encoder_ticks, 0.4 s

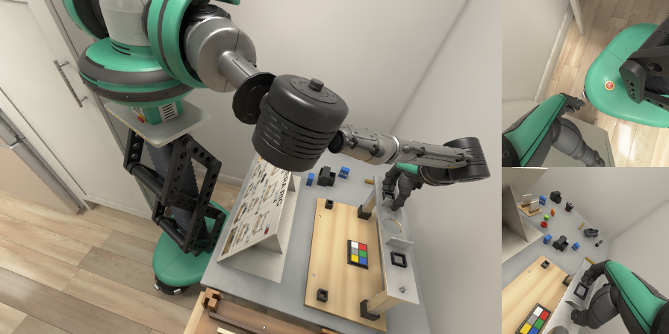R joints 94 116 -111 79 122 -61 -74, 211 -660 1015, -11 -6 -99, 89 43 -12, 55, tips 16 10 125, 24 80 126, 7 80 125, -10 43 57, -22 41 52. L joints -1 8 -4 22 31 -27 -37, 70 270 516, -64 5 -76, -74 23 64, 96, tips 15 12 123, 21 -106 124, 4 -106 125, -13 -107 122, -28 -104 102. Torso joints 410. Base. Camera -311 -604 1484, 54 44 -72, 65 -76 3
3118,3366,790,2951,3432,1355,1201,55,16,10,125,24,80,126,7,80,125,-10,43,57,-22,41,52,2037,2141,2001,2296,2406,1740,1626,96,15,12,123,21,-106,124,4,-106,125,-13,-107,122,-28,-104,102,410,0,0,2048

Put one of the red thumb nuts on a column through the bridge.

3107,3369,841,2968,3418,1309,1204,59,15,9,125,24,83,126,7,83,125,-10,42,64,-21,39,59,2038,2141,2001,2295,2406,1741,1626,96,15,12,123,21,-106,124,4,-106,125,-13,-107,122,-28,-104,102,410,0,0,2048
